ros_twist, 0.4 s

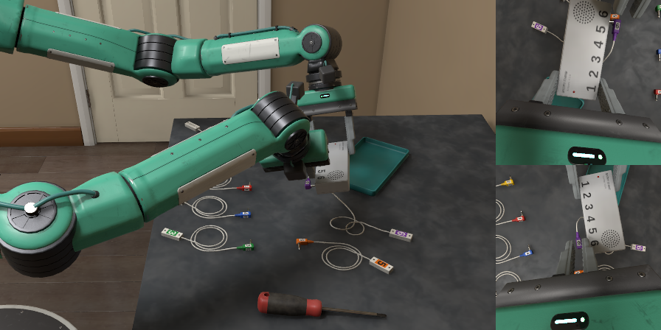R 776 100 124, 16 58 -80, 98 3 22, 12. L 823 210 106, 20 -47 -86, -98 -2 -22, 60. Camera 832 -813 739, -14 82 -55, 99 16 -1

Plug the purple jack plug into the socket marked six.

right_twist: {linear: {x: 0.005, y: -0.004, z: -0.001}, angular: {x: 0.00, y: 0.00, z: 0.00}}
right_gripper: {position: 0.012}
left_twist: {linear: {x: 0.000, y: 0.000, z: 0.000}, angular: {x: 0.00, y: 0.00, z: 0.00}}
left_gripper: {position: 0.050}
